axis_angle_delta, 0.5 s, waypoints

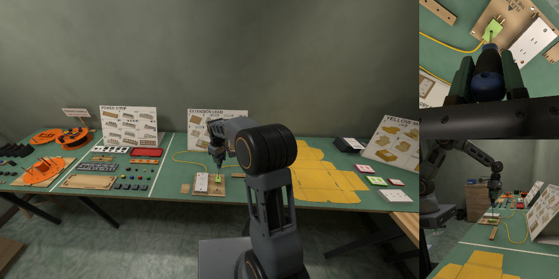R 496 83 197, -14 -11 -98, -66 75 1, 31. Base. Camera 24 162 745, 75 -4 -65, -6 -100 0

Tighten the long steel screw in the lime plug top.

position: -0.2 0.0 -0.2; rotation: -0.01 0.00 -1.00 68.5; gripper: 2.2
base: 0.0 0.0 0.0
